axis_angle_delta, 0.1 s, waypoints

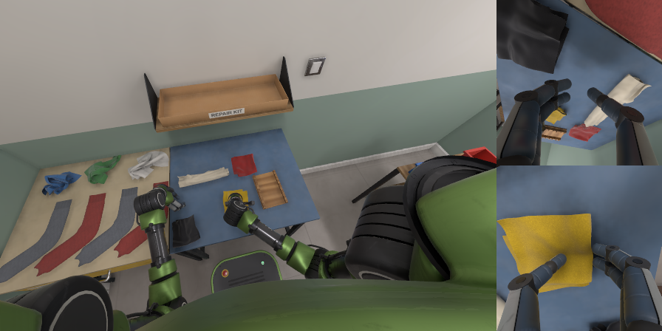R 388 -26 803, 5 0 -100, -99 13 -5, 38, tips 0 -28 145, 12 27 147, -12 27 147. L 464 229 891, 8 -24 -97, 94 34 0, 24, tips 0 21 146, 12 -20 146, -12 -20 146. Base. Camera 99 -15 1690, 51 -12 -85, -23 -97 0

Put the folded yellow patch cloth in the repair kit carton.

right position: 0.0 0.1 -0.5; rotation: -0.18 0.94 -0.28 1.1; gripper: 3.8; thumb: 0.0 0.0 0.0; index: 0.0 0.0 0.0; middle: 0.0 0.0 0.0
left position: 0.0 0.0 0.0; rotation: -0.28 0.95 -0.14 0.3; gripper: 2.5; thumb: 0.0 0.1 0.0; index: 0.0 0.0 0.0; middle: 0.0 0.0 0.0
base: 0.0 0.0 0.0
